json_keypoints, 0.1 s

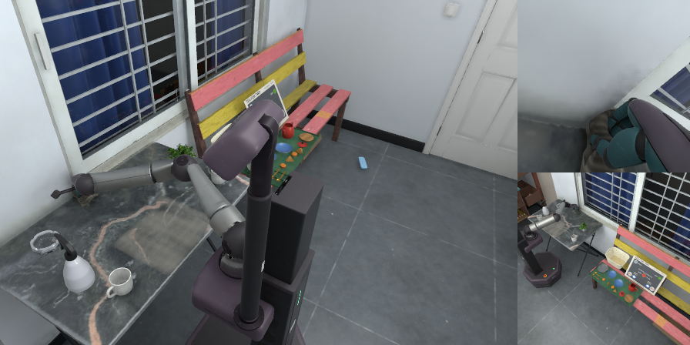R 810 1 756, 25 -13 -96, 86 -43 29, 0, tips 26 43 121, 18 61 125, 4 46 125, -12 47 122, -27 49 109. Base. Camera -286 655 1771, 33 -71 -62, -88 -47 7
{"arm": {"points": [780.0, 17.3, 870.7, 801.9, 5.5, 752.9, 819.0, -3.2, 758.6], "thumb": [26.3, 43.4, 121.1], "index": [18.0, 61.3, 124.7], "middle": [3.5, 46.4, 125.1], "ring": [-12.4, 47.2, 121.8], "little": [-27.5, 49.4, 109.4]}, "base": [0.0, 0.0, 0.000]}

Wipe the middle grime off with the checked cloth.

{"arm": {"points": [778.6, 66.8, 868.9, 801.2, 56.5, 751.0, 818.8, 49.1, 756.8], "thumb": [20.1, 68.4, 107.8], "index": [19.8, 44.0, 118.2], "middle": [5.1, 36.7, 119.4], "ring": [-12.5, 47.3, 121.8], "little": [-27.5, 49.9, 109.4]}}
